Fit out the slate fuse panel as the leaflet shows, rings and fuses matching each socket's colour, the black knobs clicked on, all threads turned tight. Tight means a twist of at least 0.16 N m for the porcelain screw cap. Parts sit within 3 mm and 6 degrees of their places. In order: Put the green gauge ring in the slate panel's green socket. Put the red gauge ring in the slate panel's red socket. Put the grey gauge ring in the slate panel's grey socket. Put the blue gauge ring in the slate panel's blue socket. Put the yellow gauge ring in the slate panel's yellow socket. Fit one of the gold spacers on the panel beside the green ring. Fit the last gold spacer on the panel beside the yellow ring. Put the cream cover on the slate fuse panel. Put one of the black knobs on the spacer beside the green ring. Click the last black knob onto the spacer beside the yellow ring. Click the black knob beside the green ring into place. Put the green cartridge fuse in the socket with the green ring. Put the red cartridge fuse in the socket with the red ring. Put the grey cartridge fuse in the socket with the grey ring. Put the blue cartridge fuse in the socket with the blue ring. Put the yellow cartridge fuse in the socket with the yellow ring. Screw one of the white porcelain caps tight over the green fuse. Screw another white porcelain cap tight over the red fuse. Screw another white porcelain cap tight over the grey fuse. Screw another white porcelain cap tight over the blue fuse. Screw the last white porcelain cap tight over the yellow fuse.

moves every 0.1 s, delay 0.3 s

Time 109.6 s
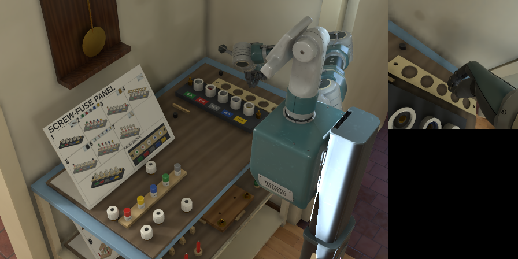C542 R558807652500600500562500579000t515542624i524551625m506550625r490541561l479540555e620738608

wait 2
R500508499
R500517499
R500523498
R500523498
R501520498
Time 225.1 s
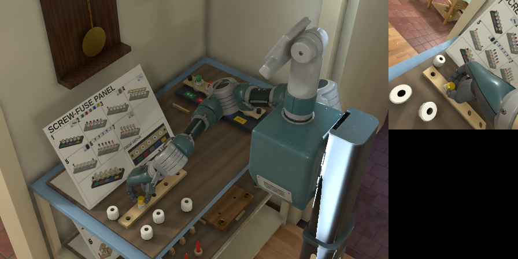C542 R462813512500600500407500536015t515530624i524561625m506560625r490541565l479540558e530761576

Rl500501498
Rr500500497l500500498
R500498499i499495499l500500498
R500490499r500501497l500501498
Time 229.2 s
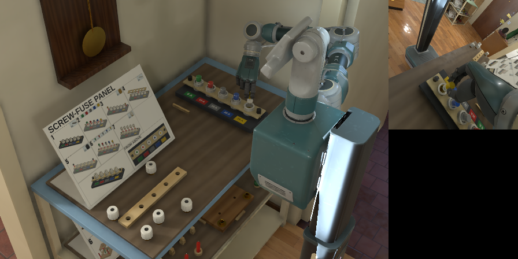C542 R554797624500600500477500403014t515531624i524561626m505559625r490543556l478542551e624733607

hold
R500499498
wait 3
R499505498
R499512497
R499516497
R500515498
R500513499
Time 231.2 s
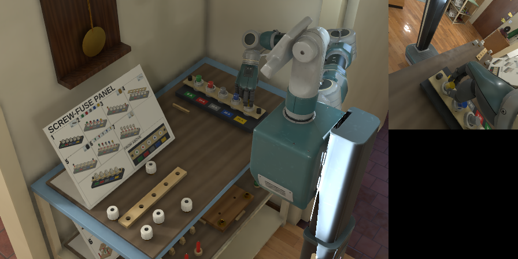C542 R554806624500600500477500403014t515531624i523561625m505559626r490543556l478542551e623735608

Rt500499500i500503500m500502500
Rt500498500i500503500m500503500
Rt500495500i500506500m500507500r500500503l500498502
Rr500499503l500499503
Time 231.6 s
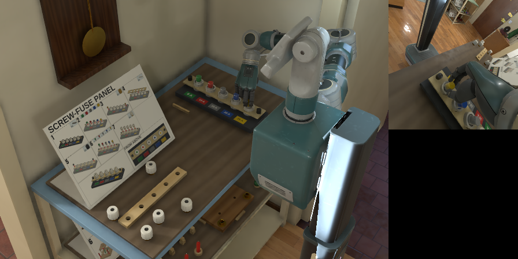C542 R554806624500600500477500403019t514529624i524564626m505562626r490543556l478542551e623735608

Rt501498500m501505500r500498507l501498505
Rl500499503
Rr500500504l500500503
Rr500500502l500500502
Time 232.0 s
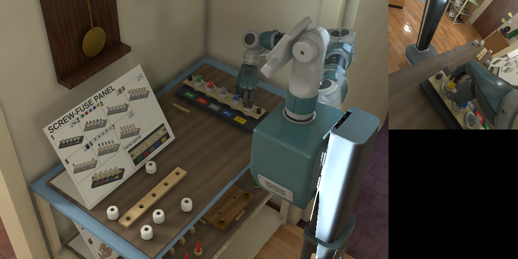C542 R554806624500600500477500403029t515525624i524569626m506569626r490541562l478540555e623735608

Rr500500502
Rl500500501
Rr500499501l501500501
R500498499
R500490499
R498481498t500499500i500501500l500499501
R488476493
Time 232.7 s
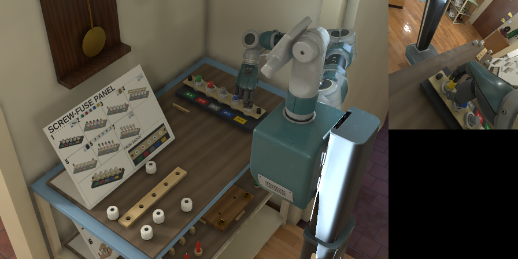C542 R554806624500600500477500403030t515525624i524569626m506569626r490540566l479540559e623735608

R476478488500498500500t500498500i500502500m500502500
R462484480500497500500t500498500
R454492474500497500500t500498500i500502500m500502500e468502510
R451498469500497500500t500498500m500502500e466502509
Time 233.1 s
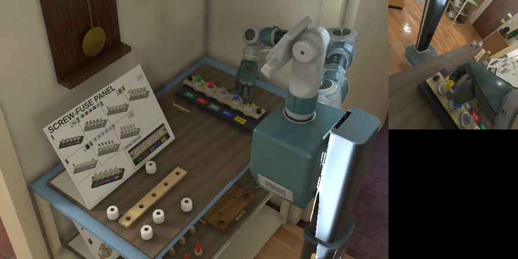C542 R550798622500600500477500403031t515524624i524570626m506570626r490540566l479539559e621734608

R453501467500497500500t500498500i500502500m500502500e464503508
R455502465500497500500t500498500m500502500e465505506
R456502464500497500500t500498500i500502500m500502500e465505504
R456503462500497501500t500498500i500502500e461506503
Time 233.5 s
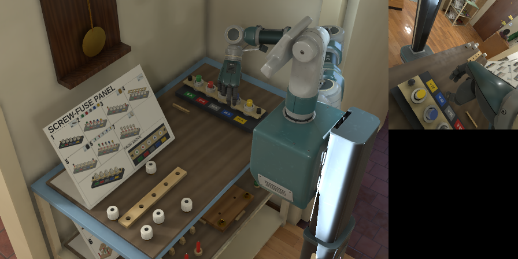C542 R533796612500600500481500402036t515522624i524572626m506572626r490540566l479539559e608735612

R456503461500497501500t500498500m500502500e461506501
R457503461t500498500i500502500e461507499
R458503461500498500500t500498500m500502499e459505497
R459504460500497500500t500498500i500502499e458504495
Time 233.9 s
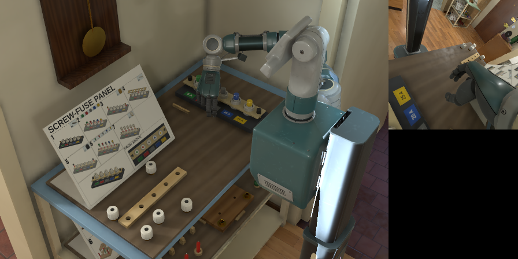C542 R515797598500600500486500401040t515520624i524575626m506574626r490540566l479539559e592737613

R459503459500497501500t500498500i500502500m500502500
R459503459500497501500t500498500i500502500m500502500
R459503459
R459504460500498500500m500501500e453506483
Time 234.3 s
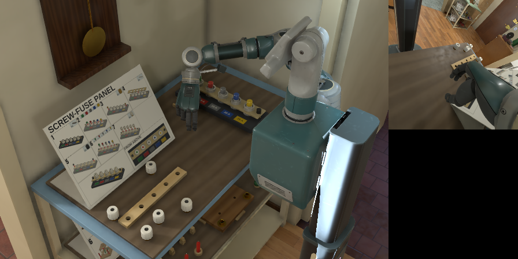C542 R498799582501600500489500401044t515517624i524577625m506576625r490540566l479539559e575739611

R459505460500497500500e454504480
R459508461500497501500e454505477
R461512463500498501500e456509474
R470516471500498501500e467510477
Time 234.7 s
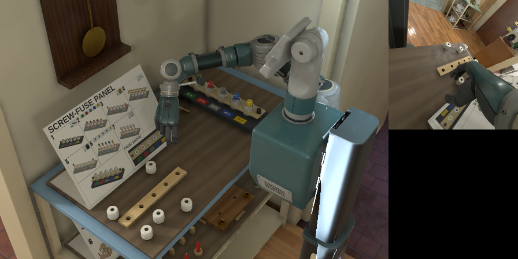C542 R482800566501600500492500400048t514516624i524578625m506578625r490540566l479539559e556741605

R480518480
R491513491
hold
R500499499
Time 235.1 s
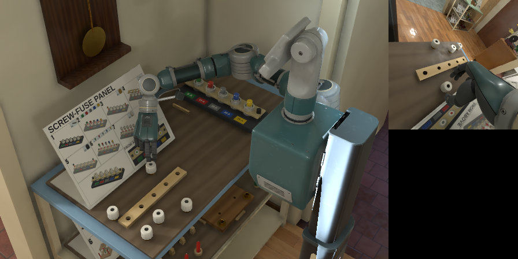C542 R467806553500600500496500400048t514516624i524578625m506578625r490540566l479539559e542745596

hold
hold
hold
hold
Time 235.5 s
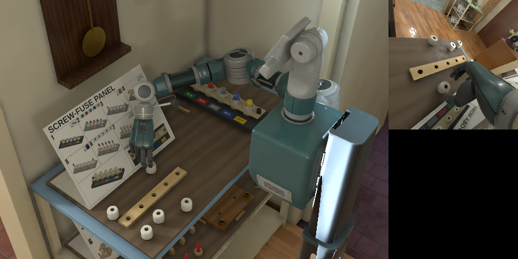C542 R466808552500600500496500400048t514516624i524578625m506578625r490540566l479539559e542745595

R502508499
R504516499
R504522499
R502520499
R500513498
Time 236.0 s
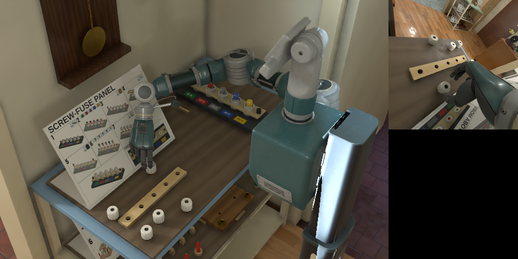C542 R467812552500600500496500400048t514516624i524578625m506578625r490540566l479539559e542747595

hold
R500500499
hold
hold
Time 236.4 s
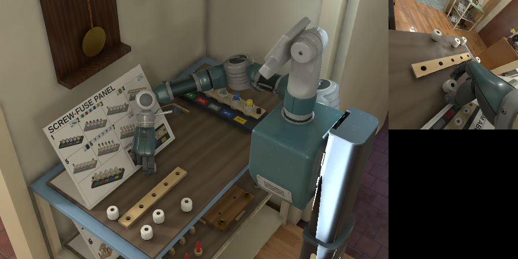C542 R467817552500600500496500400048t514516624i524578625m506578625r490540566l479539559e542750594

hold
Rt501503500i500497500m500497500
Rt501508500i500492500m500492500
Rt500512500i500488500m500488500
Rt500505500i500495500m500495500
Rt500505499i500498499m500498499l500500499
Rt501511497i499495498m500497498r500500498l501500498
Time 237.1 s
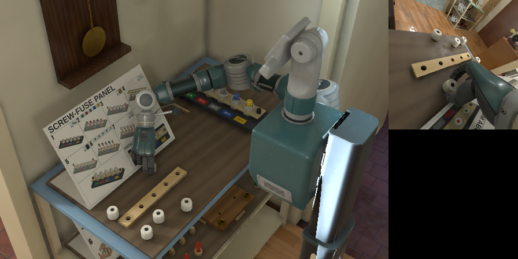C542 R467817552500600500496500400033t515523624i524570626m506571625r490540566l479539559e542750594

Rt502518495i499491498m499493497r500500497l501500497
Rm499492498r500500497
Rt501516496i499489498m500491498r500500497l501500497
Rt501516496r500500497
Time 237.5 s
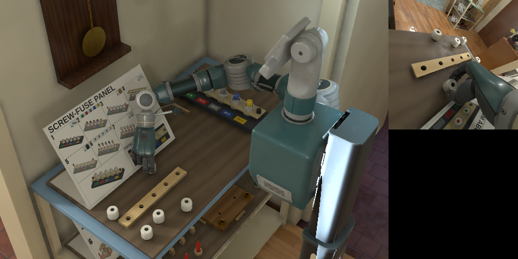C542 R467817552500600500496500400028t515527623i524570625m506569624r490540563l479539557e542750594

Rt501517495r500500497l500500498
Rr500500497l500500498
hold
Rr500501498l500501498
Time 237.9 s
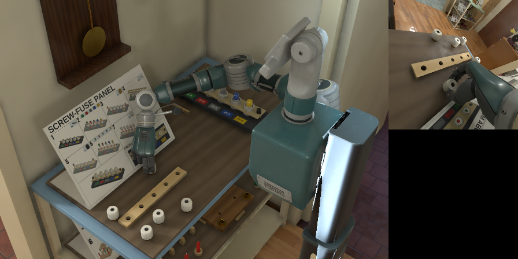C542 R467817552500600500496500400027t515526624i525568625m506568625r490539560l479539554e542750594

R500494499
R500485499
R503476506501502500500i498490497r499501499l500501499
R509473519500507500500e516483516
R515475534500512500500
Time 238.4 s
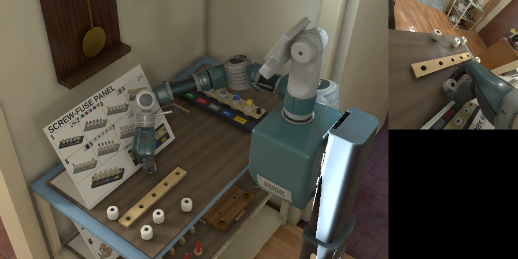C542 R467814552500600500496500400027t515526624i525568625m506568625r491540558l479540552e542749594

R519479545500516500500t502518495r500502499l500501499
R522484549500517499500
R523487550500518499500e540490520
R524489549500518500500e540489518
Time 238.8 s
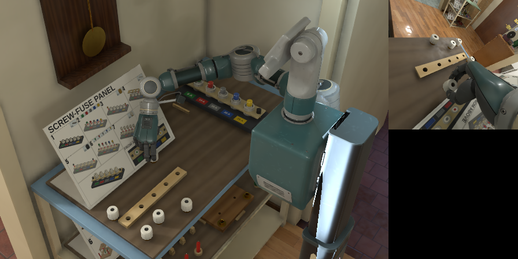C542 R472805564499600500482500402027t515526624i524568625m506568625r490541557l478541551e552743602

R525490549500518500500
R525490550500518500500
R525490551500518500500
R524490551500518500500e534494506
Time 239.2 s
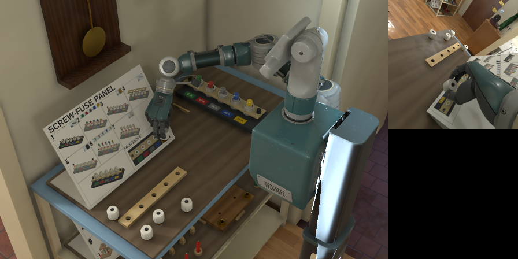C542 R480801582500600500461500408027t515526624i524568625m506568625r490543556l478542551e569739610

R524490550500518499500e529491505
R522490550501518499500
R522491551501518500500
R520489552501518500500
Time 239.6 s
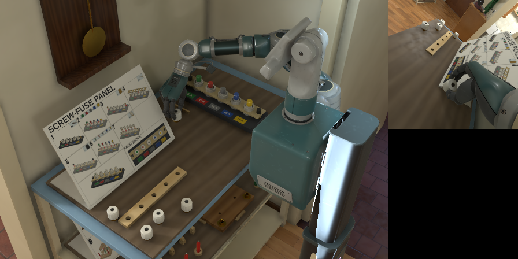C542 R491796606500600499436499423027t515526624i524568625m506568625r490543556l478542550e583737613

R520490552500518500500
R517490552500518500500e509493500
R516491553500519500500
R514492554501519500500
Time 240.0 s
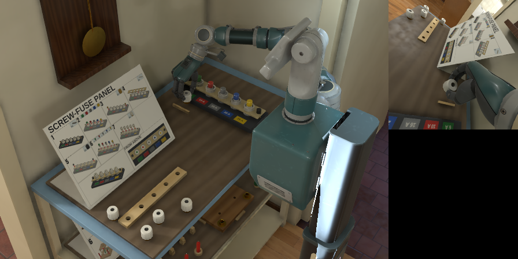C542 R499793627500600500419500441027t515526624i524568625m506568625r490543556l478542550e592736613

R512496554501519500500
R509502547501517500500
R506509535501513500500
R503510520501508499500
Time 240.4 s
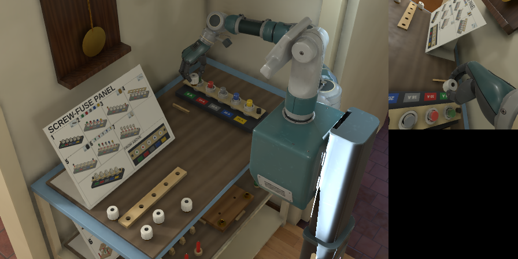C542 R504790647500600500408500461027t515526624i524568625m506568625r490543556l478542550e592734613

R501506508
R501501500
hold
hold
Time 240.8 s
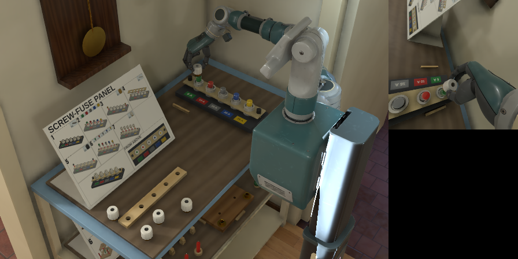C542 R506793660501600500403501477027t515526624i524568625m506568625r490543556l478542550e588736613

hold
R500499498500500501500
hold
hold
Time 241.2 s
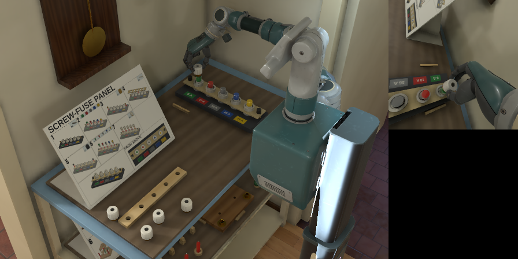C542 R506794660501600500403501477027t515526624i524568625m506568625r490543556l478542550e589736613

R501503501
R502507503
R502512502
R501514499
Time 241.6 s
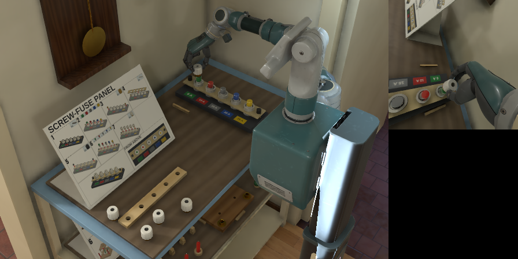C542 R506794661500600500403500477027t515526624i524568625m506568625r490543556l478542550e589736613

R501514498t503517496m500492497
R500512498
R501510498
R500507498
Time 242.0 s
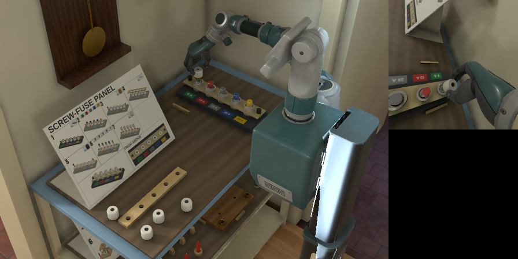C542 R507800662500600500403500477027t515526624i524568625m506568625r490543556l478542550e587739613

R500503498
Rt501519495
hold
hold
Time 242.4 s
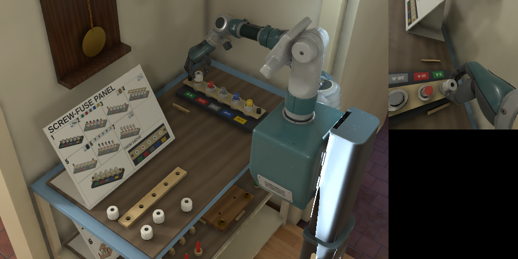C542 R507803661500600500403500477027t517525624i524568625m507567624r490543556l478542550e586740613

R500501499500517499500e516491501
R501502498500533499500
R502501498500542500500t500519494i498491498m500495498
R501502498500539500500e521482501
R500502498500536500500
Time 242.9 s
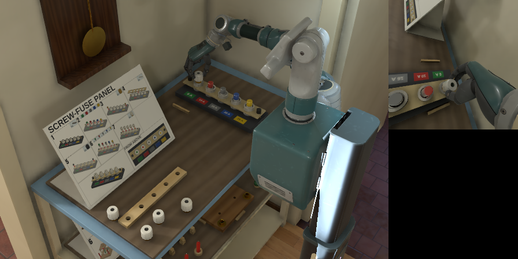C542 R507803662501600500400501497027t517525624i524568625m507566624r490543556l478542550e592737613

R500502498500534500500
R500502497500534500500
R500502497500534500500
R500502498500534499500
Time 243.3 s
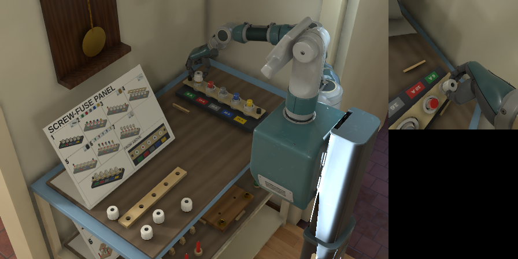C542 R507803661501600500409501541027t515525624i524568625m507567624r490543556l478542550e599730613

R500502498500536499500
R500502498500544499500
R500502498500551499500
R500502499500556499500
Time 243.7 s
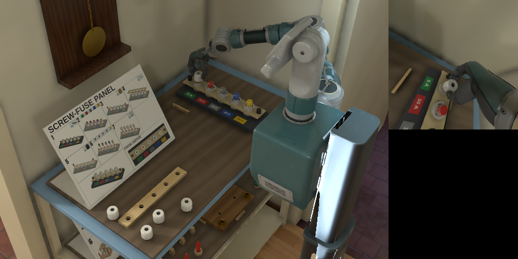C542 R507803661500600499442501581027t514525624i524568625m507567624r490543556l478542550e596727614

R500502499501559499500
R499502499501561499500e447520491
R499502498500560499500t505520495m499494499
R500502498499554499500
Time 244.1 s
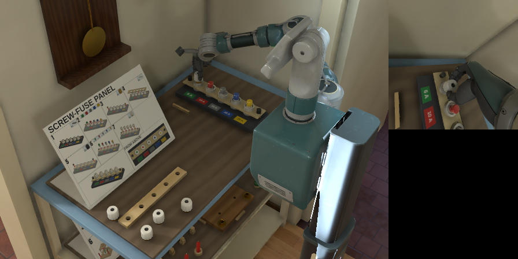C542 R507803661499600499501501600027t514525624i524567625m507567624r490543556l478542550e582729613

R500502498499547499500
R500502498500541499500
R500502498500527499500
hold
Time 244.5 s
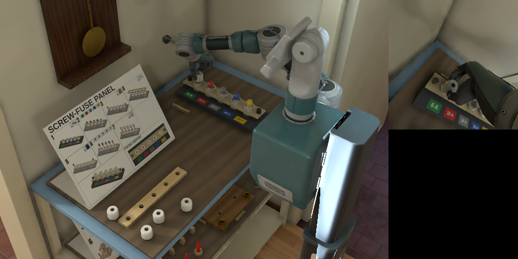C542 R507803661499600500576501565027t513526624i524567625m506567624r490543556l478542550e561736607

hold
hold
R500502498500499500500t503509498i499495499m500496499
R500501498500498500500t499500500i500500501m500500501
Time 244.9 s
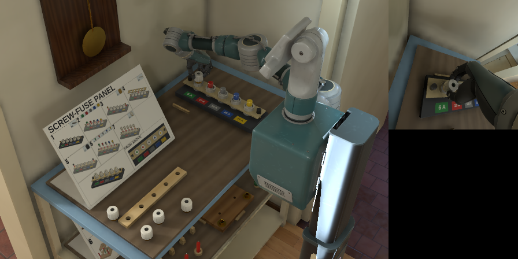C542 R507803661500600500589500546027t513526624i524568625m506568625r490543556l478542550e552738603

Rt500499500i500501500m500501500
R500501499500496501500t500499500i500501500m500502500
R500500499500483501500t500498500i500502500m500502500e519493511
R501498499500467500500t500497500i500503500m500502500
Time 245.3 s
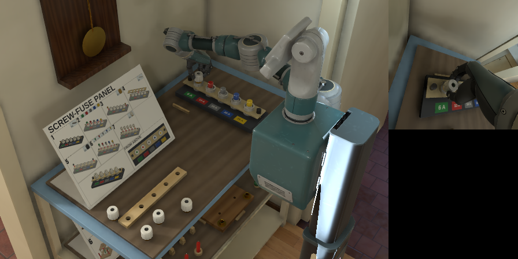C542 R507803661500600500588500547030t513524624i524569626m505569625r490543556l478542550e553738603

R501497498500456500500t501495500i500504500m501504500r500500503l500499503
R501497498500449501500r500499504
R500496498500446501500i500502500r500498507l501498506e555489513
R501497498500445501500t501499500l501499503e553490509
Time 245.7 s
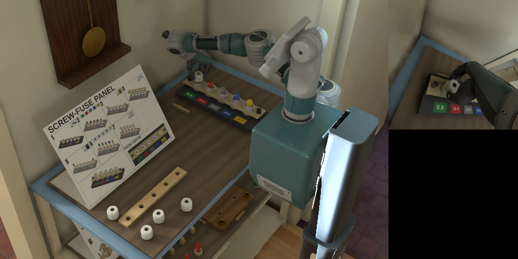C542 R506803661500600500570500571035t513522624i524572626m505572625r490543556l478542551e566734609

R500497498500445501500r500501503
R501498499500445501500r500500502l500500502
R501498499501448501500r500500502
R501498500501453501500e526496500
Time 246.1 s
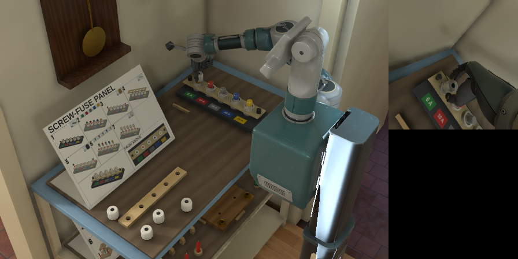C542 R507802661500600499494501600041t514519624i524575626m506575625r490541563l479540556e587730613

R500499499500458501500r500499501l500500502
R500499500500462501500
R500499500500465501500
R500499500500466501500
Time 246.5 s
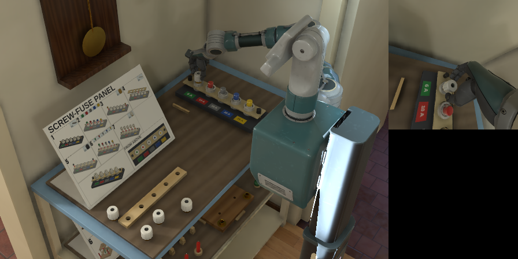C542 R507802661501600500433501574041t515519624i524575626m506575625r490541565l478540558e598730613

R500499500500466501500
R500499499500463501500
R500499498501462501500e481526499
R500499498501461501500t500505501i500494500m500495500e472530497
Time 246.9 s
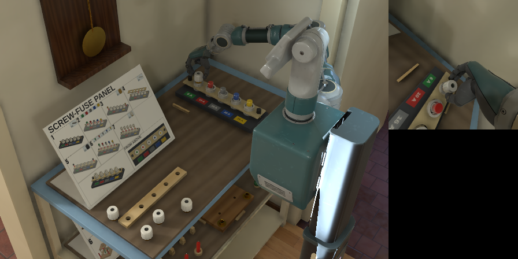C542 R507802661501600500409501541041t515519624i524575626m506575625r490540566l478540559e599733613

R501501499500462500500t500510501m500489500
R501502499500462500500t500509500i500494500m500493500
R500500498500470500500t500501500i500494500m500495500
R500499496501484500500t500507498i499495499m500498499
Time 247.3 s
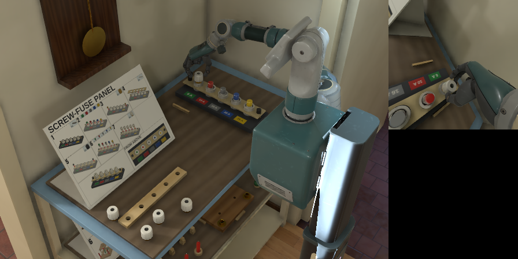C542 R507802661500600500400500490035t515522624i524571626m506572625r490540566l478540559e589743612

R501499497501503499500t501516496i499493498m500495498r500500497l501500498
R502499498501521499500t502524493i499492497m500494497
R501499498500533500500m500493497r500500497l501500497
R501499497500537500500t504522494i499490497m500491497r500500497
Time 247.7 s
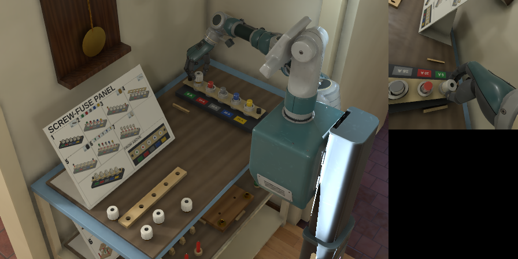C542 R506803661500600500409500458029t515523625i524567626m506566625r490540566l478540559e579744611

R500498497500538500500t505520494i498489497r500500497l501500498
R499499497500539500500r500500497l500500498
R499499497500539500500
R499499497500539500500r500501497l500500498
